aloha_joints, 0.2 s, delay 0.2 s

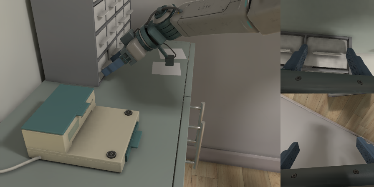R joints -10 0 124 0 -114 0, 360 -239 941, 0 0 -100, 0 100 0, 110. L joints -2 41 67 -7 -41 73, 481 748 846, 41 65 -65, -84 54 0, 74. Torso joints 930. Camera -207 929 1190, 79 -31 -53, -36 -93 1
[-0.042, 0.711, 1.162, -0.126, -0.711, 1.272, 0.67, -0.169, -0.001, 2.156, -0.002, -1.988, -0.001, 1.00, 0.930]

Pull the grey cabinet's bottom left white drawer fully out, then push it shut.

[-0.032, 0.712, 1.149, -0.119, -0.706, 1.261, 0.31, -0.169, -0.001, 2.156, -0.002, -1.988, -0.001, 1.00, 0.930]
